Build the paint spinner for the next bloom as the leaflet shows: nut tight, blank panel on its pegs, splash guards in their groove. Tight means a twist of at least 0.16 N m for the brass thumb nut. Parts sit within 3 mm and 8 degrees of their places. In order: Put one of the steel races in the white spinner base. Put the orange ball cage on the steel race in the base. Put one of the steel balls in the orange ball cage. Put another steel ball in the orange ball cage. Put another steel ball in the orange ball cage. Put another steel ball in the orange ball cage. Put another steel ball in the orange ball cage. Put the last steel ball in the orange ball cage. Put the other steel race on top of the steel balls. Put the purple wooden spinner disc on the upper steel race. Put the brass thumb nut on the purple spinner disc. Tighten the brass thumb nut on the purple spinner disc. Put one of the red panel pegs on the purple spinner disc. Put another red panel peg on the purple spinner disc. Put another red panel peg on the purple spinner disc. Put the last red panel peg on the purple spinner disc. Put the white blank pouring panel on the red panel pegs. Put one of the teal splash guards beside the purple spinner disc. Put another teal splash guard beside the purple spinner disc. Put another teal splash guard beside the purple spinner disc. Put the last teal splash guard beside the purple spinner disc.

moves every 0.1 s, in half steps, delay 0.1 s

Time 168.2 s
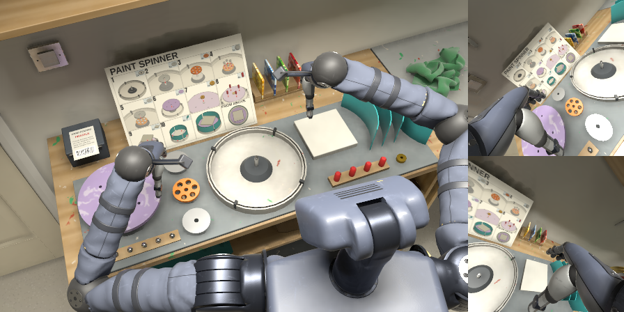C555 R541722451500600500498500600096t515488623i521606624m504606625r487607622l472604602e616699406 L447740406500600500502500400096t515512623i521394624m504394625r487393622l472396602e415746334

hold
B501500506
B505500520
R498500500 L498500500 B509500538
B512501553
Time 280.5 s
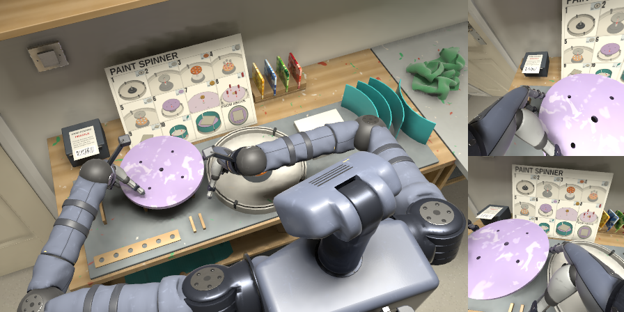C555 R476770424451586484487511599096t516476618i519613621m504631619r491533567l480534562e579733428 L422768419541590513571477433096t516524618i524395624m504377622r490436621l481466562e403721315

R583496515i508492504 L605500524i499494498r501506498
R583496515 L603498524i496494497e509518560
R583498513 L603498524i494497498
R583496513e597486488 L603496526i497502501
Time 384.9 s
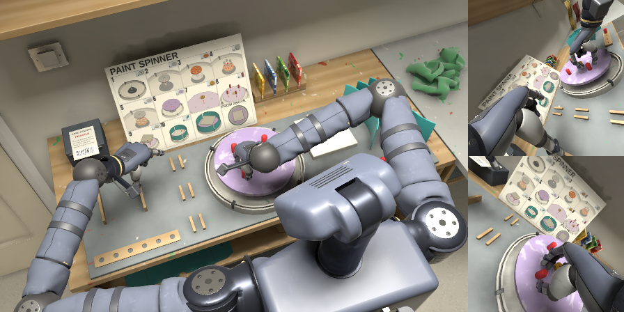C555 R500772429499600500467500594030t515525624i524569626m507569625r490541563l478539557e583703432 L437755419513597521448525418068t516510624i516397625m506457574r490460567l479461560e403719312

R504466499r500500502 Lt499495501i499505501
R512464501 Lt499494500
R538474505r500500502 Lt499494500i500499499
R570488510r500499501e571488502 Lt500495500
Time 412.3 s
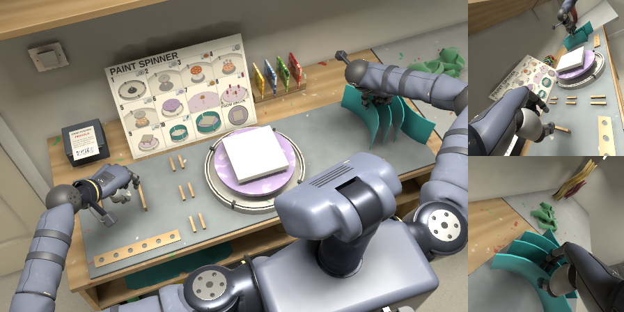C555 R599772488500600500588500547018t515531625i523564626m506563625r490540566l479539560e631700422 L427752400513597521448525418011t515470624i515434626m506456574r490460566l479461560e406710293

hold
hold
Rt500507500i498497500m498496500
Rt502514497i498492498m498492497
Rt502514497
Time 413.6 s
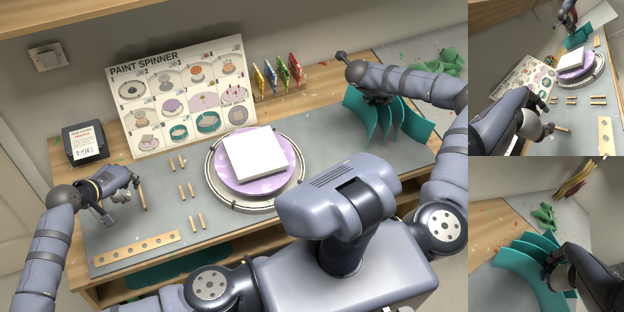C555 R599772488500600500588500547000t517545622i521558625m505554622r490540566l479539560e631699422 L427752400513597521448525418011t515470624i515434626m506456574r490460566l479461560e406710293

R500490500
R500476500
R500452500
R497434497
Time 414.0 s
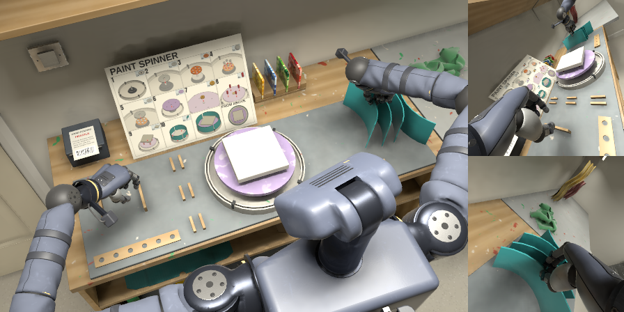C555 R599769488500600500588500547000t517545622i521559625m505554622r490540566l479539560e632698422 L427752400513597521448525418011t515470624i515434626m506456574r490460566l479461560e406710293

R484430490
R468440480
R444462468502498500500e481474504
R424482458502496500500e471478510
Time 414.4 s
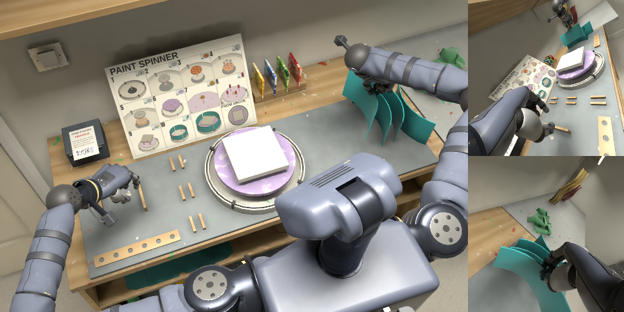C555 R592755484500600501588500547000t518545622i521559625m505554622r490540566l479539560e631692421 L428752400513597521448525418011t515470624i515434626m506456574r490460566l479461560e406710293

R413494451e461486516
R409498448502498500500e454494520
R410502446502496499500e450492519 L500500500
R409502448502496500500e446492518
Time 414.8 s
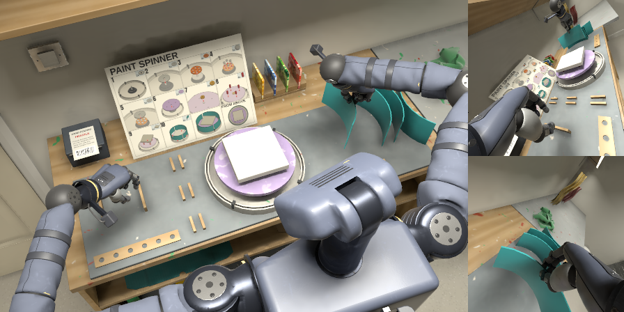C555 R573754473500600503587498549000t518545622i521559625m505554621r490540566l479539560e621690424 L427752400513597521448525418011t515470624i515434626m506456574r490460566l479461560e406710293

R411502449e438494519
R411500449502498500500e435490516
R417500452502496500500e430478510
R426500456e433476505
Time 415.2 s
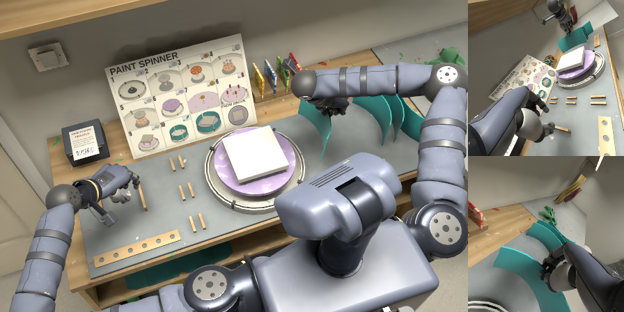C555 R557754464500600505586498551000t518545622i521559625m505554621r490540566l479539560e611688427 L427752400513597521448525418011t515470624i515434626m506456574r490460566l479461560e406710293

R439500463500498500500e444486503
R451500472e456492502
R467500482e469492501
R482500490e482490498
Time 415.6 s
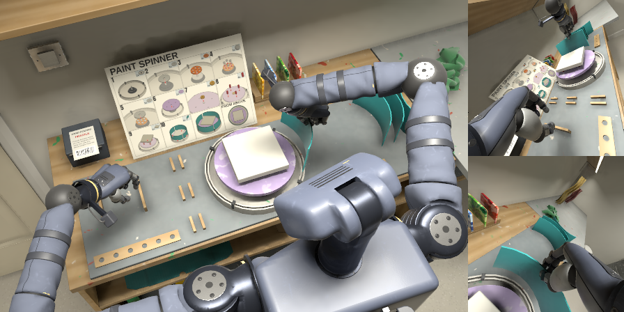C555 R544755456500600505585497552000t518545622i521559625m505554621r490540566l479539560e599685428 L427752400513597521448525418011t515470624i515434626m506456574r490460566l479461560e406710293

R493500494e492494498
Re499494498
R500498500502498500500
hold
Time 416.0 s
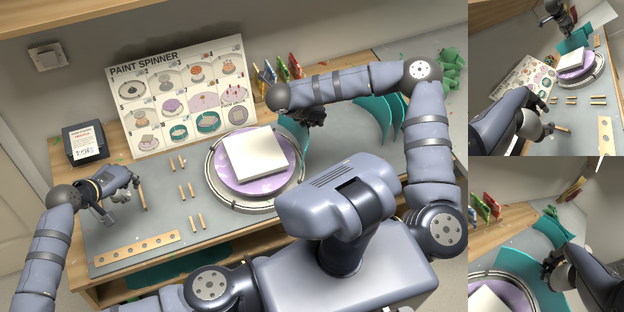C555 R543755456500600505585497552000t518545622i521559625m505554621r490540566l479539560e596683428 L427752400513597521448525418011t515470624i515434626m506456574r490460566l479461560e406710293

R500500500500500500500
hold
R500504500500498498500
R498508500503494497500
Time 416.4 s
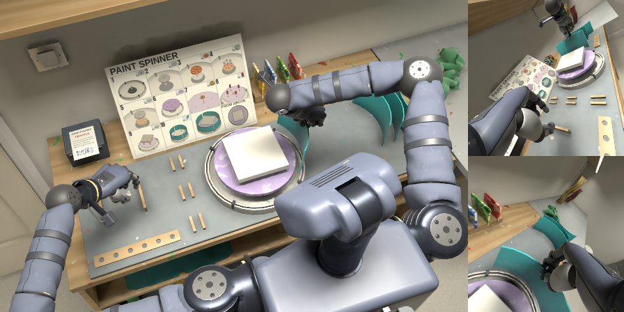C555 R543755456500600506585497553000t518545622i521559625m505554621r490540566l479539560e595683428 L427752400513597521448525418011t515470624i515434626m506456574r490460566l479461560e406710293

R497516497504492493500
R497518497504492491500
R498518500
R500514500501498496500
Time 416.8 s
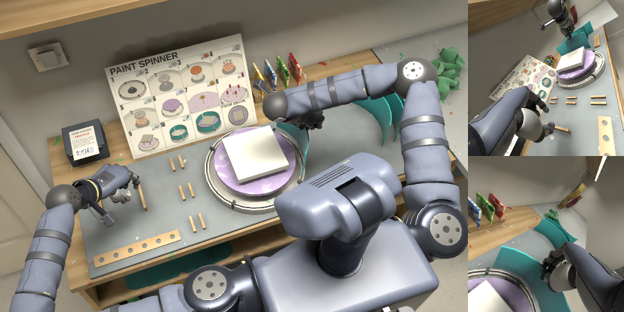C555 R542759455505600508582491557000t518545622i521559625m505554621r490540566l479539560e593685428 L427752400513597521448525418011t515470624i515434626m506456574r490460566l479461560e406710293

R500510500
R500506500
hold
R500502500
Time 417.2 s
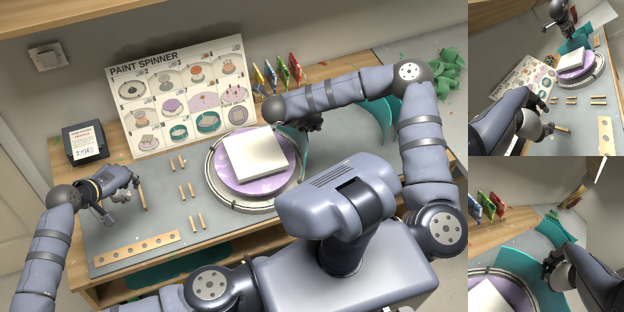C555 R542760455506599508582490557000t518545622i521559625m505554621r490540566l479539560e592685429 L427752400513597521448525418011t515470624i515434626m506456574r490460566l479461560e406710293

hold
hold
hold
R502500499502498500500
hold
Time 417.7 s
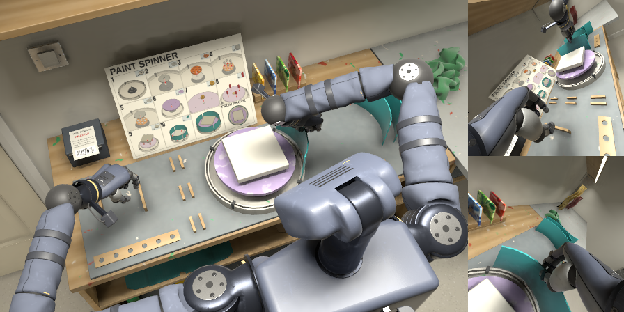C555 R542761455506599508581490557000t518545622i521559625m505554621r490540566l479539560e592686429 L427752400513597521448525418011t515470624i515434626m506456574r490460566l479461560e406710293

R502502500
R500504500
R498508500
R498508500
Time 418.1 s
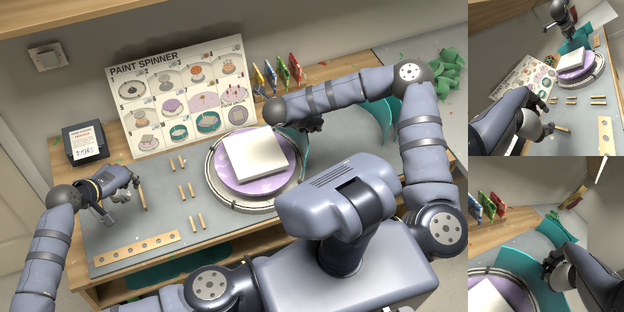C555 R542762455506599509581490558000t518545622i521559625m505554621r490540566l479539560e592686429 L427752400513597521448525418011t515470624i515434626m506456574r490460566l479461560e406710293

R498508500
R497508497
R497506497
R496506499
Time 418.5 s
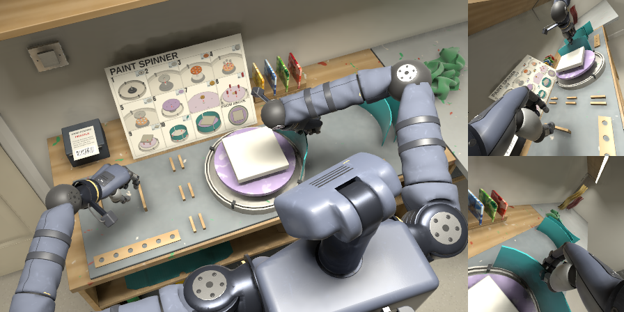C555 R542763455506599509581490558000t518545622i521559625m505554621r490540566l479539560e591687429 L427752400513597521448525418011t515470624i515434626m506456574r490460566l479461560e406710293

R498506500
R500504500
R500506500
R500508500
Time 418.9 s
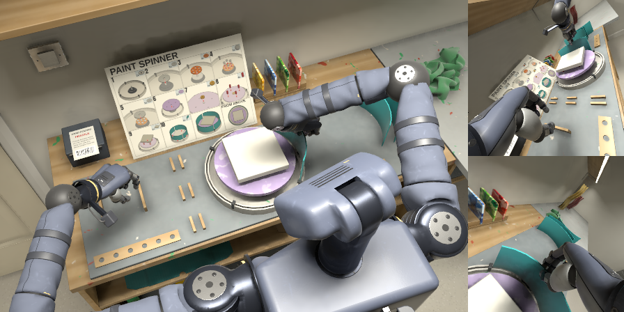C555 R541765455506599509581490558000t518545622i521559625m505554621r490540566l479539560e590688429 L427752400513597521448525418011t515470624i515434626m506456574r490460566l479461560e406710293

R500510500
R500510500
R500510498
R500510498
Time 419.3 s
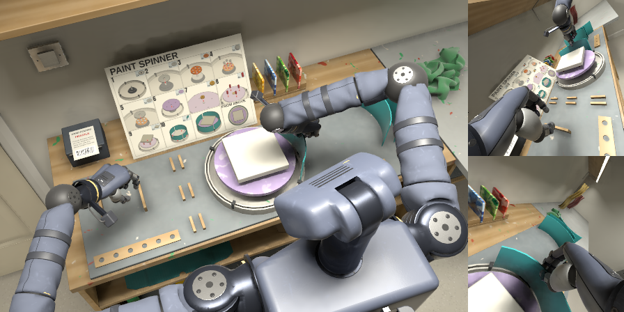C555 R541767455506599509581490558000t518545622i521559625m505554621r490540566l479539560e590689430 L427752400513597521448525418011t515470624i515434626m506456574r490460566l479461560e406710293

R500510500
R502510500
R502508500
hold
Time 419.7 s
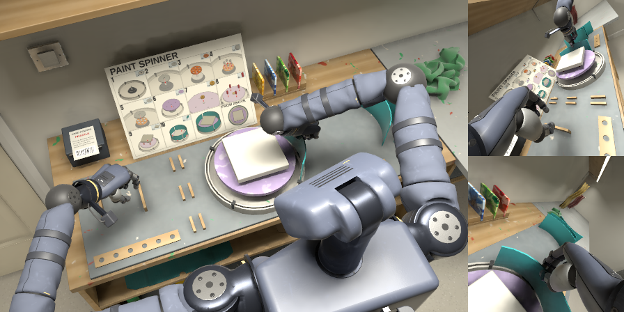C555 R541769455506599509581490558000t518545622i521559625m505554621r490540566l479539560e590691430 L427752400513597521448525418011t515470624i515434626m506456574r490460566l479461560e406710293

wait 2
Rt500509496i500495498m500497498
R500498500t499500500i500499500m500499500
Rt500498500i500501500m500501500
R500496500t500497500i500503500m500503500
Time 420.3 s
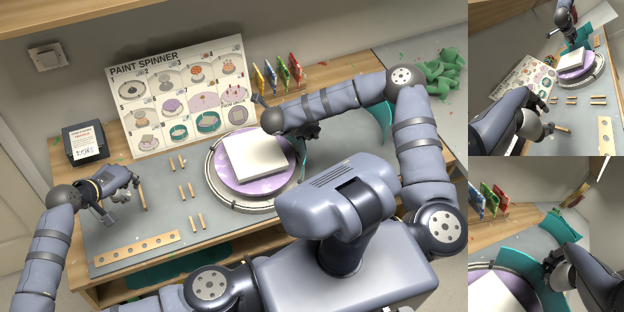C555 R541769455506599509581490558000t518543622i521560625m504555622r490540566l479539560e590691430 L427752400513597521448525418011t515470624i515434626m506456574r490460566l479461560e406710293

R500490498t500498500i500504500m500504500
R500484498m500503500
R500478500t499495501i500501500m500502501
R503472503t498492501i501499500m501502502
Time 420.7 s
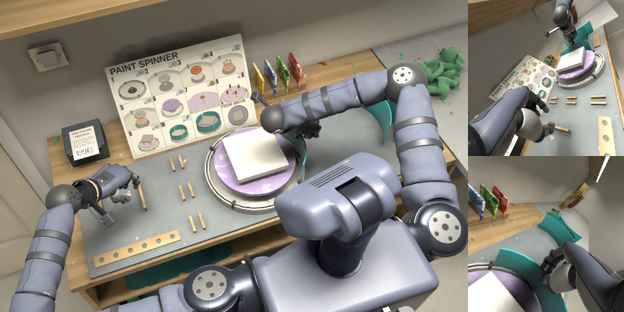C555 R541767455506599509581490558004t518542622i521563625m504559622r490540566l479539560e590690430 L427752400513597521448525418011t515470624i515434626m506456574r490460566l479461560e406710293

R518466510t498491502i502499501m501503503
R537464519t498493501i502500500m501503502e537476492
R562476533498504501500e558480491
R583492542496506501500t499497501m501502501e572496492
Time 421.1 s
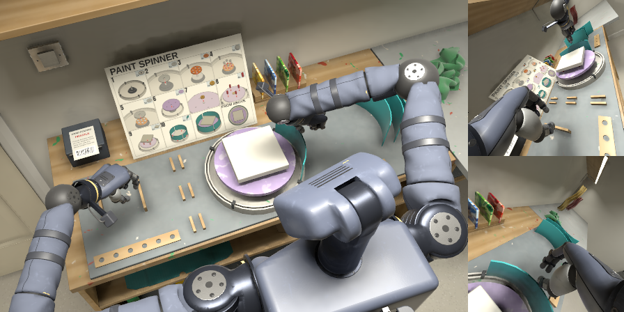C555 R548759459506599508582491557015t515532624i523563625m506562625r490540566l479539560e598685428 L427752400513597521448525418011t515470624i515434626m506456574r490460566l479461560e406710293

R593500548495506503500e583502488
R597500551497506503500e577502485
R597498551498506501500
R597496551498506501500
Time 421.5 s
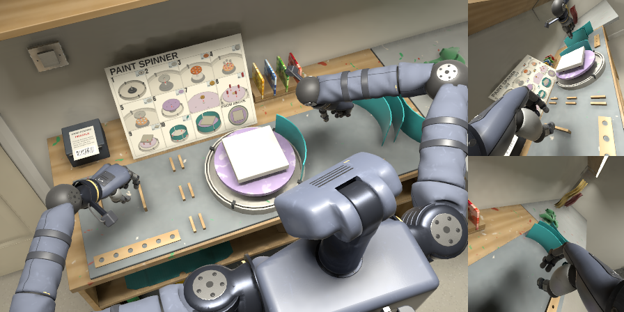C555 R566759469504600505584494554018t515530625i523563625m506563625r490540566l479539560e611685426 L427752400513597521448525418011t515470624i515434626m506456574r490460566l479461560e406710293

R597498551497506503500
R597500551497506503500e558508479
R597500551498506501500e550512481
R595498551498506501500e549526483
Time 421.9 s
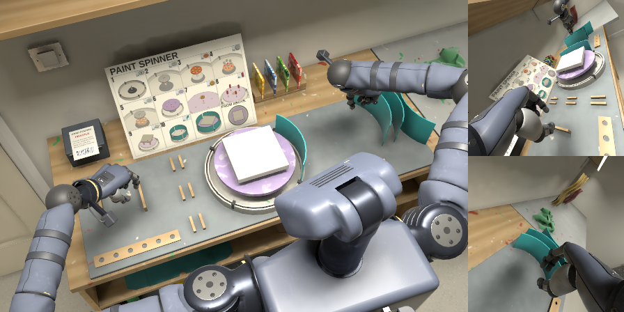C555 R589759481502600502587497550018t515530625i523563625m506563625r490540566l479539560e628688421 L427752400513597521448525418011t515470624i515434626m506456574r490460566l479461560e406710293

R588498547497506503500e542528485
R581500541498506501500
R560512532500504500500
R540522522500502500500
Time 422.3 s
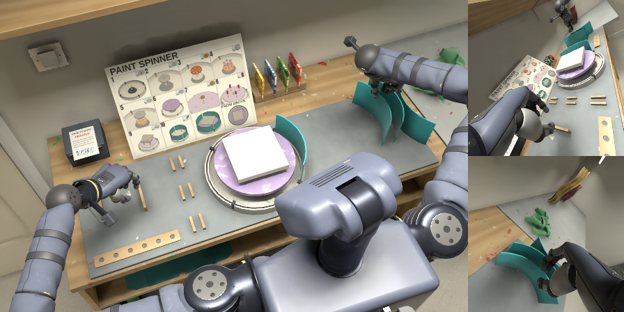C555 R605759489501600500589500546018t515530625i523563625m506563625r490540566l479539560e635692419 L427752400513597521448525418011t515470624i515434626m506456574r490460566l479461560e406710293

R520524511
R507520504
R500514500
hold
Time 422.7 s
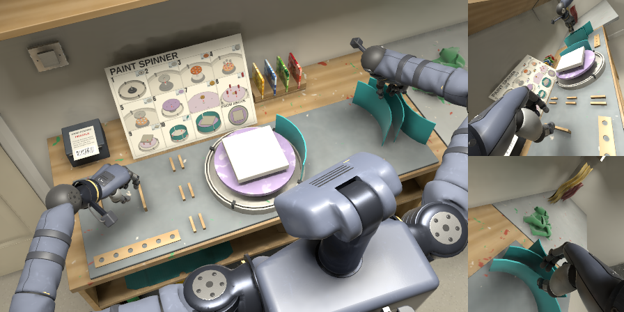C555 R609764491500600500589500546018t515530625i523563625m506563625r490540566l479539560e636695419 L427752400513597521448525418011t515470624i515434626m506456574r490460566l479461560e406710293

hold
hold
R502510500
R503520503
R503528503
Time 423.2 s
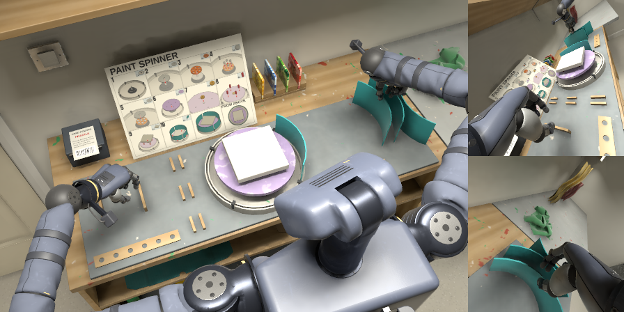C555 R609766491501600500589500546018t515530625i523563625m506563625r490540566l479539560e636696419 L427752400513597521448525418011t515470624i515434626m506456574r490460566l479461560e406710293

R500528500
R500524500
R500516500
R500508500
